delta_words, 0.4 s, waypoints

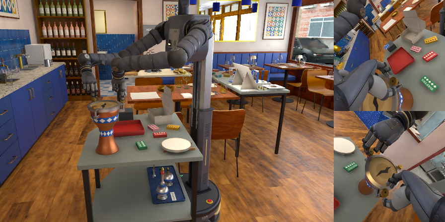R -422 352 1432, 0 100 0, 47 0 -88, 35, tips 15 22 124, 24 72 125, 6 72 125, -10 40 66, -21 39 59. L -248 353 1389, 0 100 0, 18 0 -98, 35, tips 15 -22 124, 24 -72 125, 6 -72 125, -10 -40 66, -21 -39 59. Base. Camera 666, 0 30 95, 100 0 0

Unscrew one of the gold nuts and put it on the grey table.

R down 18 away 1 close 11t500506500i500493500m500494500r500500500l500500500 L right 1 down 18 tipaway 0 close 12t500495500i500507500m500506500r500500500l500500500
